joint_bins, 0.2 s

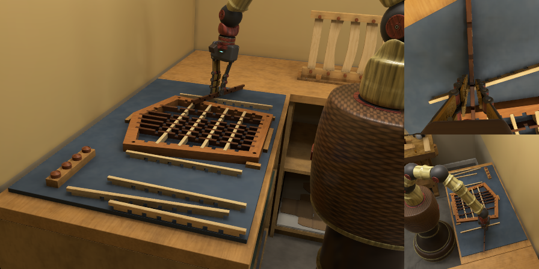R joints 32 34 32 77 10 36 64, 591 -317 56, 8 7 -99, -96 26 -6, 18. Torso joints 249. Base. Camera 181 1062 537, 29 -86 -42, -94 -34 4

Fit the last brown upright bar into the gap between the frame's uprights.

128 128 128 128 128 128 128 0 128 128 128 128
